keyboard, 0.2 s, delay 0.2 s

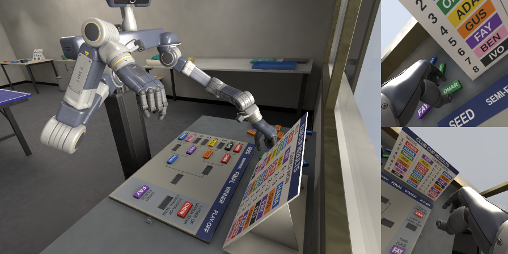R -117 211 521, 0 100 0, 87 0 -49, 17, tips 15 24 124, 15 69 125, 7 43 74, -10 40 66, -22 39 60. L 291 518 773, 0 100 0, -81 0 59, 20, tips 14 -23 124, 15 -72 125, 6 -43 74, -10 -41 66, -22 -39 60. Base. Camera 546, -3 44 90, 100 7 0

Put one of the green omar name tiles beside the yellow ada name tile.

R> x1 L> d1 f13 x2 thumb 0 -2 -1 index 1 2 0
